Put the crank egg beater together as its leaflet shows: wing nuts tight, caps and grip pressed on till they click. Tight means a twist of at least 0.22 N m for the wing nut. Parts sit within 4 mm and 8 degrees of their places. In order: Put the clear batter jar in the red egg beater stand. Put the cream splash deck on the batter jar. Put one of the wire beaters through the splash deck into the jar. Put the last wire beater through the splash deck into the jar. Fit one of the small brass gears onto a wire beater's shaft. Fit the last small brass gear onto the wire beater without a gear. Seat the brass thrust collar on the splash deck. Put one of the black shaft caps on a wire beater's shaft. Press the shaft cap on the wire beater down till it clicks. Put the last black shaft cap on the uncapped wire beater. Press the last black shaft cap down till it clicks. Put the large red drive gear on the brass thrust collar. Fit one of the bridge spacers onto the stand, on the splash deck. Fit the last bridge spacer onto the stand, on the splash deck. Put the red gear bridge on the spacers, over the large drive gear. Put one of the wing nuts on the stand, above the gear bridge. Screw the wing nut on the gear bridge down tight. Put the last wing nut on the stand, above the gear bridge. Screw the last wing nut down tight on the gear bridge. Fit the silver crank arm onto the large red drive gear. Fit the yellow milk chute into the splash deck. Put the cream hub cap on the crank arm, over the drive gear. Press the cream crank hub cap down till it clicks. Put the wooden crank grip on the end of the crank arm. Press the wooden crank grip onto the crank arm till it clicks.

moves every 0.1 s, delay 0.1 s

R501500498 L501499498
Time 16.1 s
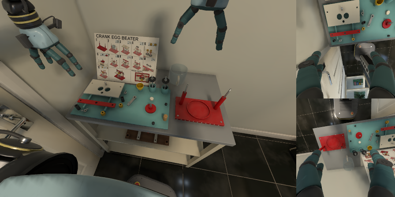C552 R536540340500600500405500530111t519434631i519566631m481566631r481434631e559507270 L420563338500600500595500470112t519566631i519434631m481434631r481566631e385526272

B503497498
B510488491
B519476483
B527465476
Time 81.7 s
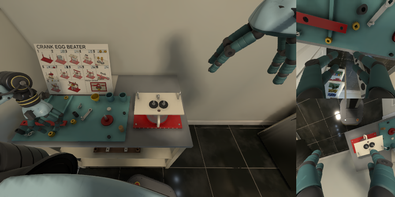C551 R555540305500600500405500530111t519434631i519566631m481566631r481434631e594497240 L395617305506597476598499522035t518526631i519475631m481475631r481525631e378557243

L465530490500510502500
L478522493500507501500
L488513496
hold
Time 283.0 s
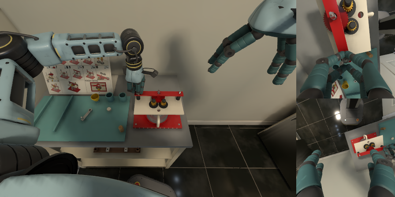C551 R555540305500600500405500530111t519434631i519566631m481566631r481434631e594497240 L487599342501600500474500403000t520503630i519493631m481497630r481507632e416539313

L501499500500479500500
L501496500500459500500e502495500
L500488500500452500500t499490495e502491499
L500479499500459500500
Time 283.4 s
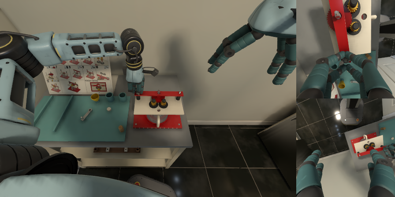C551 R555540305500600500405500530111t519434631i519566631m481566631r481434631e594497240 L487599342501600500490500401000t519504630i519493631m481496630r481507632e416539313

L499480498500474500500m500515492
hold
L500494498
hold
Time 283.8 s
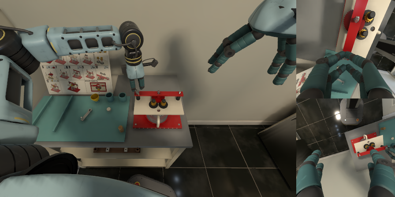C551 R554540305500600500405500530111t519434631i519566631m481566631r481434631e594497240 L487593342501600500525500403000t519504630i519493631m481496631r481506632e416536313

hold
Lt500493496i500514493m500511494r500486493
L499498498500499500500t500497498i500508496m500505497r500492496
L494493497500496500500t500500499i500504497m500501498r500496497
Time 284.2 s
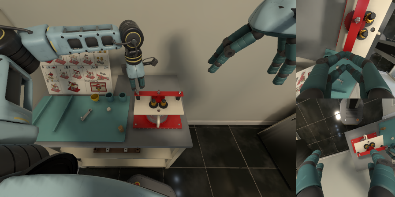C552 R555540305500600500405500530111t519434631i519566631m481566631r481434631e593497240 L487593342501600500527500404000t519504630i519493631m481496631r481506632e416536312

L488489496500491500500t500506500i500497499m500495500r500503499
L476492493500483500500t500510500i500492500m500491500r500509500
L464499489500474500500
L452508486500465500500
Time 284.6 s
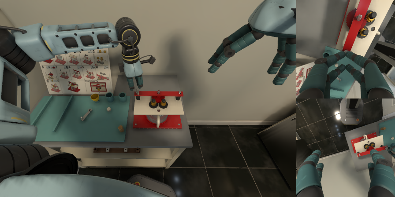C552 R554540305500600500405500530111t519434631i519566631m481566631r481434631e593497240 L484591341501600500534500406002t519510630i519491631m481491630r481509631e413536311

L444514484499460500500r500502500
L440517483499456500500t500500501
L439518483499455501500m500500501
L438519482499454501500i500501500m500501500
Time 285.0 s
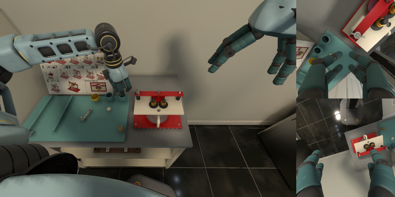C551 R555540305500600500405500530111t519434631i519566631m481566631r481434631e594497240 L468594337502600500568499427013t519515631i519485631m481485631r481514631e399540302

L438520482499454501500t500499500r500499500
L438520482499454501500m500501500
L438520482499454501500
L438520482499454501500
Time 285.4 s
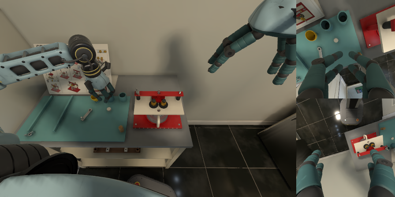C551 R555540305500600500405500530111t519434631i519566631m481566631r481434631e594497240 L452599332502600500592498462012t519514631i519486631m481486631r481514631e386547287

L438519482499454501500
L438519482499454501500e486523445
L438519482499455501500e490524445
L438520482499455501500
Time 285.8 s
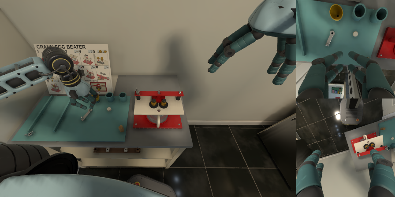C551 R555540305500600500405500530111t519434631i519566631m481566631r481434631e594497240 L430606327502600500599498516011t519514631i519486631m481486631r481514631e379554269

L439520482499454501500
L438520482499454501500
L438519482499454501500
L437519481499454501500e504510461
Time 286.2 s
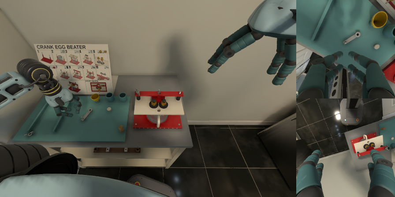C551 R555541305500600500405500530111t519434631i519566631m481566631r481434631e594497240 L411613322502600500579498561011t519514631i519486631m481486631r481514631e377561252

L437519481499454502500e505509466
L437520482499454502500e506511471
L437520482499454501500
L437520482499454501500
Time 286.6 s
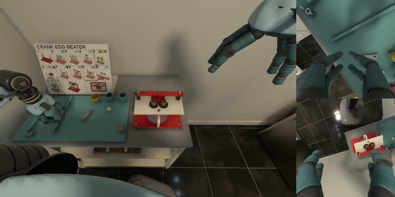C551 R555540305500600500405500530111t519434631i519566631m481566631r481434631e594497240 L391619317502600500541499591011t519514631i519486631m481486631r481514631e379563241

L438519482499454501500e505507484
L438519482499455502500e504507490
L439519482500456502500e503507494
L443519483500459502500e502506498
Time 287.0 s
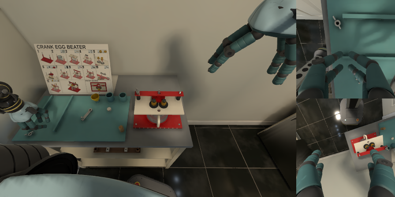C551 R555541305500600500405500530111t519434631i519566631m481566631r481434631e594497240 L372625312502600500493501600011t519514631i519486631m481486631r481514631e380566236

L450518485500464501500e501505501
L462517489500472501500e500504504
L473515492500480501500e500504504
L485510495500488502500
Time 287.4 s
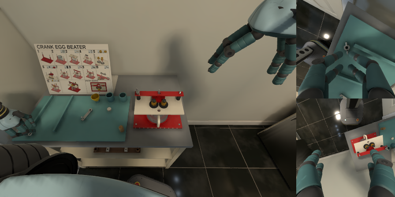C551 R555541305500600500405500530111t519434631i519566631m481566631r481434631e594497240 L356631307502600500454501589011t519514631i519486631m481486631r481514631e381568236

hold
L497502498
hold
hold
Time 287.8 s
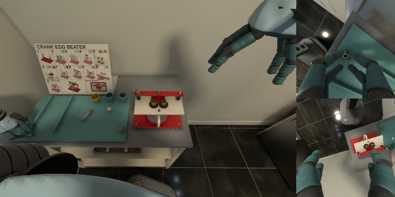C551 R555541305500600500405500530111t519434631i519566631m481566631r481434631e594497240 L353634306501600500446501584011t519514631i519486631m481486631r481514631e381568236

L500499499500500500500
hold
L501500499
L501504498
L501508498500501501500
L501511498
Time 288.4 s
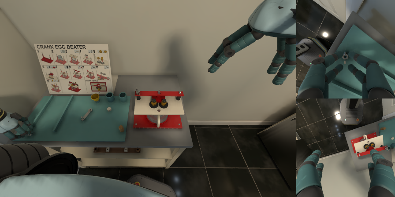C551 R555541305500600500405500530111t519434631i519566631m481566631r481434631e594497240 L352634306501600500445501584011t519514631i519486631m481486631r481514631e381568236

L501511498
L501508499
hold
hold
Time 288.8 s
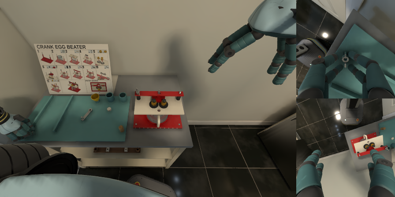C551 R555541305500600500405500530111t519434631i519566631m481566631r481434631e594497240 L352638306500600500446500584011t519514631i519486631m481486631r481514631e381568237

hold
hold
Lt500494500i500505500m500505500r500495500
hold
Lt500494500i500505500m500505500r500495500
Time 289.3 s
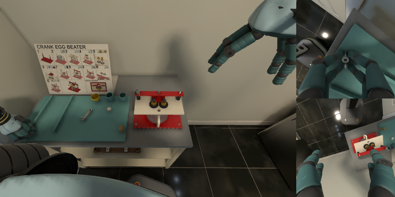C551 R555541305500600500405500530111t519434631i519566631m481566631r481434631e594497240 L352638306500600500446500584007t519511631i519488631m481488631r481512631e381568237

Lt500494500i500505500m500505500r500495500
L501497499t500499500i500501500m500505500r500495500
L501494499t500497498i500505498m500504498r500496498
L502488499t500493496i500511495m500510495r500490495
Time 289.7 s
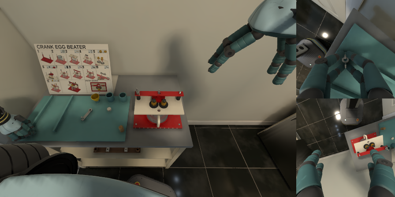C551 R555541305500600500405500530111t519434631i519566631m481566631r481434631e594497240 L352638306500600500446500584001t519508632i519490632m481491632r481509632e381568237

L505479499t500489494i500517491m500515491r500484491e501499496
L516472501m500516492
L532467505
L550467509e501498494
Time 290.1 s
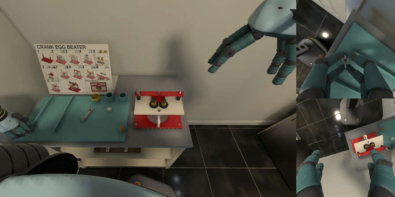C551 R555541305500600500405500530111t519434631i519566631m481566631r481434631e594497240 L355632307500600500446500584000t519507630i519492631m481492631r481507631e381568235

L565469512500501499500e500498497
L574472513e499499503
L579473514e497499509
L581474514e495498517
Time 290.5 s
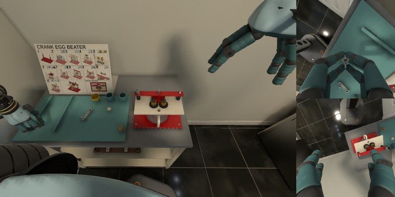C551 R555541305500600500405500530111t519434631i519566631m481566631r481434631e594497240 L371624310500600500446500584000t519507630i519492631m481492631r481507631e381567234

L582475514e494498526
L583475514500501499500e493495535
L583475513e493492543
L583475513e493488550
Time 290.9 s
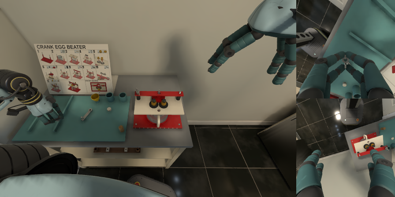C551 R555541305500600500405500530111t519434631i519566631m481566631r481434631e594497240 L399615316500600500447500585000t519507630i519492631m481492631r481507631e380566240

L582474513500501499500
L582475513
L582475513
L583475513
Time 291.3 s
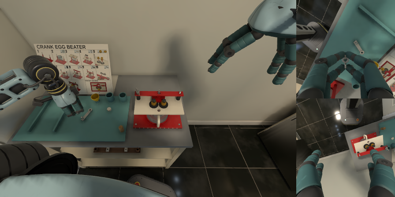C551 R555540305500600500405500530111t519434631i519566631m481566631r481434631e594497240 L421608320499600500448499585000t519507630i519492631m481492631r481507631e378561257

L583475513499501498500
L583474513
L583475513e543453572
L583475513e552455567
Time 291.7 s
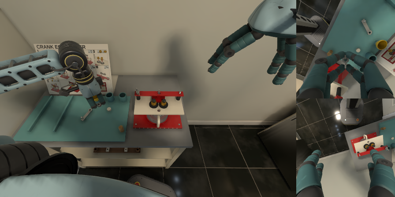C551 R555540305500600500405500530111t519434631i519566631m481566631r481434631e594497240 L449599325500600499448500586000t519507630i519492631m481492631r481507631e383549282

L583475514e560458561
L583474514501501499500e565462553
L584474514
L584474513
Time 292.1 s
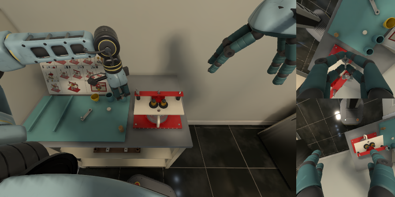C551 R555540305500600500405500530111t519434631i519566631m481566631r481434631e594497240 L471593329500600499448501586000t519507630i519492631m481492631r481507631e400535302

L584475513
L584475513
L584475513500501498500
L584475513
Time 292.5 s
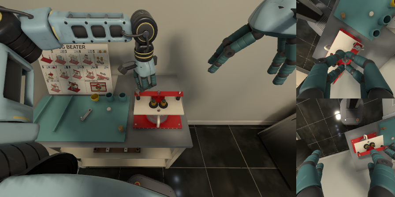C552 R554540305500600500405500530111t519434631i519566631m481566631r481434631e593497240 L499584335499600499449501586000t519507630i519492631m481492631r481507631e423528313

L583475513
L579480512
L573488511
L558499508
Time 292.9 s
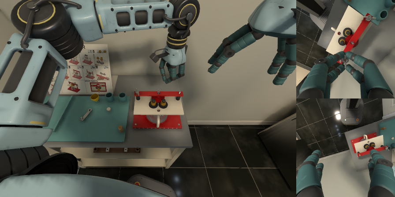C552 R554540305500600500405500530111t519434631i519566631m481566631r481434631e593497240 L524577339500600498450502586000t519507630i519492631m481492631r481507631e449525316

L538509505t500491496i500516492m500515492
L520514503
hold
L502506500501501499500
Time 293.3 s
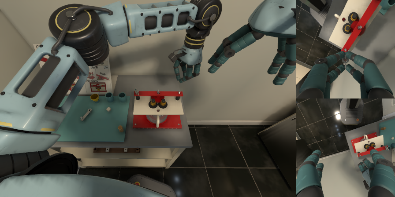C551 R554541305500600500405500530111t519434631i519566631m481566631r481434631e593497240 L536579341500600498450502586000t519507630i519492631m481492631r481507631e464528314

hold
L500500499
hold
hold
L499508499501500499500
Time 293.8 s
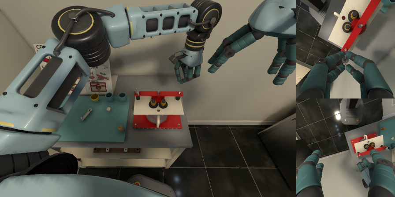C552 R554540305500600500405500530111t519434631i519566631m481566631r481434631e593497240 L537580342501600499451501587000t519507630i519492631m481492631r481507631e465529314

L499518499
L499526499
L500528499
L500529499
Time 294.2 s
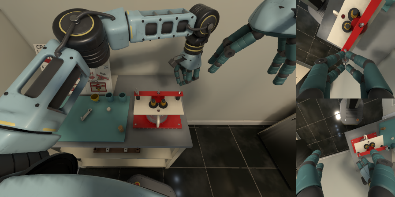C551 R554540305500600500405500530111t519434631i519566631m481566631r481434631e593497240 L537585342502600500451501587000t519507630i519492631m481492631r481507631e465530315

L500528499501500499500
L500523499e500507502
L499517498
L499511499
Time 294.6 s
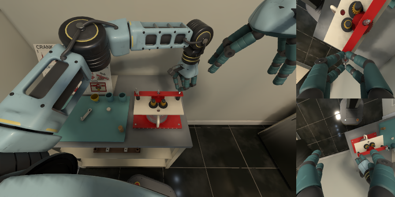C552 R554541305500600500405500530111t519434631i519566631m481566631r481434631e593497239 L538594342502600500451501587000t519507630i519492631m481492631r481507631e464534316

L499508499
L499507499
L499507499
hold
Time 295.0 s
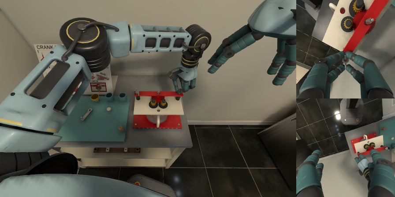C551 R554541305500600500405500530111t519434631i519566631m481566631r481434631e593497240 L538596342502600501451501587000t519507630i519492630m481493630r481507631e464534316

hold
L499503499
L499498499
L498496499
L498494499
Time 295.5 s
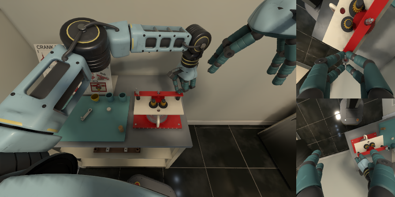C551 R555541305500600500405500530111t519434631i519566631m481566631r481434631e593497240 L538596342502600501451501587000t519507630i519492630m481493630r481507630e464534316

L497493498
L497493498
hold
hold
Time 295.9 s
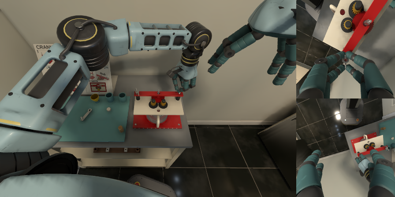C552 R554541305500600500405500530111t519434631i519566631m481566631r481434631e593497239 L537594341502600500451501587000t519507631i519492631m481493630r481507630e463533316

hold
hold
hold
hold
L497500498
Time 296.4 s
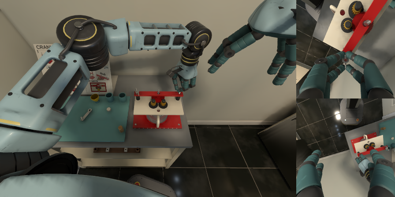C552 R554541305500600500405500530111t519434631i519566631m481566631r481434631e593497239 L537594341502600500451501587000t519507631i519492631m481493630r481507630e463533316

hold
hold
hold
hold
L500500499499500502500
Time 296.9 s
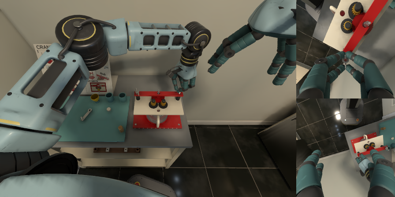C552 R554541305500600500405500530111t519434631i519566631m481566631r481434631e593497239 L537594341502600500451501587000t519507631i519492631m481493630r481507630e463533316

L501501499498500504500
L501502499498500505500
L501502499498500505500
hold
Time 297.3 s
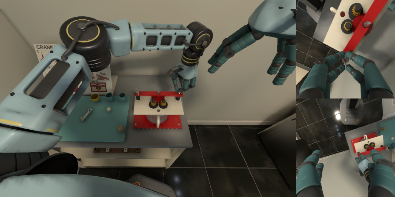C552 R554541305500600500405500530111t519434631i519566631m481566631r481434631e593497240 L537594341499600499451501587000t519507631i519492631m481493630r481507630e465533315

L500500499
hold
hold
hold
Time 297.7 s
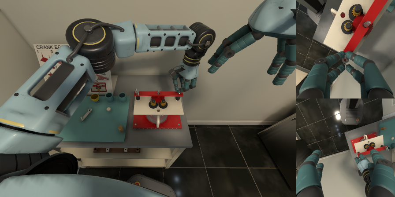C552 R554541305500600500405500530111t519434631i519566631m481566631r481434631e593497240 L537595341496600498451500587000t519507631i519492631m481493630r481507630e468534315

L499501500
L499502500
L499504500
L498504499
L498505499
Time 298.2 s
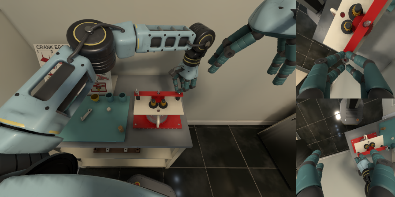C552 R554541305500600500405500530111t519434631i519566631m481566631r481434631e593497239 L537595341496600498451500587000t519507631i519492631m481493630r481507630e468534315

L498505499
L499505499
L499505499
L499504499
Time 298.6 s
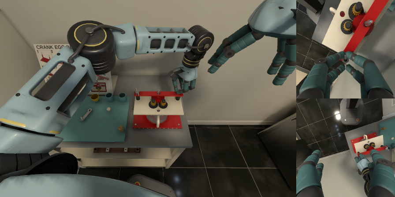C552 R554541305500600500405500530111t519434631i519566631m481566631r481434631e593497240 L537597341496600498451500587000t519507631i519492631m481493630r481507630e468535315

hold
hold
hold
L499501499500524501500
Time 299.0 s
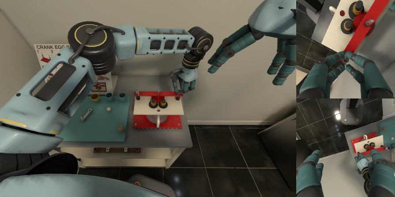C551 R554541305500600500405500530111t519434631i519566631m481566631r481434631e593497240 L537598342497600498451500587000t519507631i519492631m481493630r481507630e468536315

L499501498500549501500
L499501498501570501500
L498501498501579500500
L498501498501582500500
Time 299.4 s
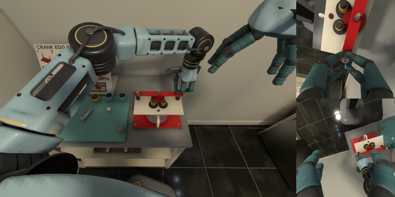C551 R554541305500600500405500530111t519434631i519566631m481566631r481434631e593497240 L537598341496600500487500599000t519507631i519492631m481493630r481507630e468536315

L498501498501583501500
L497501498501583501500
L497502499501584501500
L497502499501584500500t500492497m500514494r500484492
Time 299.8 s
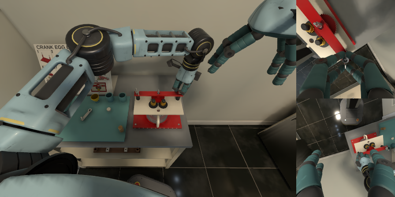C551 R554541305500600500405500530111t519434631i519566631m481566631r481434631e593497240 L537598341498600504568499574000t519507631i519492631m481493630r481507630e465537316

L497501500501584500500
L497501500501583500500
L497502500502583500500
L497502501502583500500e493506503
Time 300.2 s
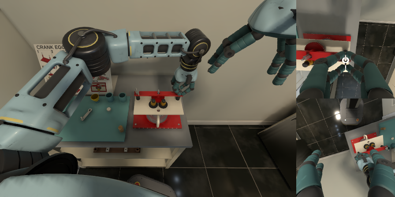C551 R554541305500600500405500530111t519434631i519566631m481566631r481434631e593497240 L537598341502600505600498493000t519507631i519492631m481493630r481507630e462539318

L498502501502584499500
L498502501501584499500
L498502502501584499500
L499501502501583499500
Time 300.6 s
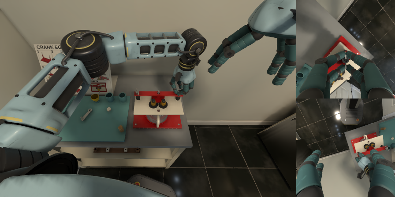C551 R554541305500600500405500530111t519434631i519566631m481566631r481434631e593497240 L537598341505600502558499418000t519507631i519492631m481493630r481507630e460541319

L499502502501579499500
L499502501501559499500t500491496m500513494
hold
hold
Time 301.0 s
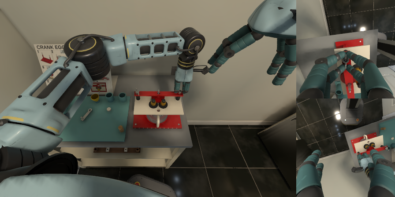C551 R555541305500600500405500530111t519434631i519566631m481566631r481434631e593497240 L536598342506600498479499402000t519507631i519492631m481493630r481507630e460543319

hold
hold
hold
L499501500t500493497i500512494m500510496r500488495
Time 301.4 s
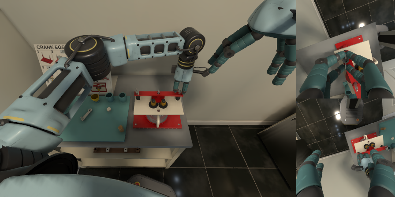C551 R554541305500600500405500530111t519434631i519566631m481566631r481434631e593497240 L536598342506600498466500406000t519507631i519492631m481493630r481507630e461544319

L499498500t500498499i500504498m500503499r500496498
L499490500t500501500i500499500m500499500r500501500
L499482500500497499500t500503500i500497500m500497500r500503500
L499482500500477500500t500505500i500495500m500495500r500505500
L499487499500455500500t500506499i500495500m500494500r500505500
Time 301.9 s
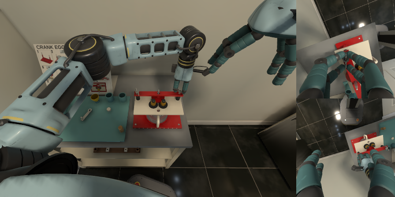C552 R554541305500600500405500530111t519434631i519566631m481566631r481434631e593497240 L536596341506600498467500406003t519510632i519491631m481492630r481510631e460543318

L499494498499437501500t500504499m500496500r500503500e501490498
L499497498499428501500t500502500
L500499499499424501500
L500499499499423501500
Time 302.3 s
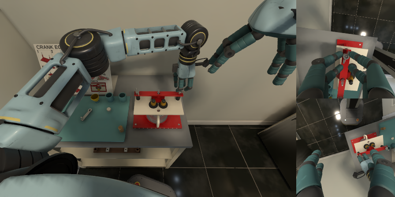C551 R554541305500600500405500530111t519434631i519566631m481566631r481434631e593497240 L536593342506600500512499401012t519515631i519486631m481487630r481514631e460539318

L500499499499422501500m500499501
L499499498499422501500
L499500498499422501500
L499500499499423500500
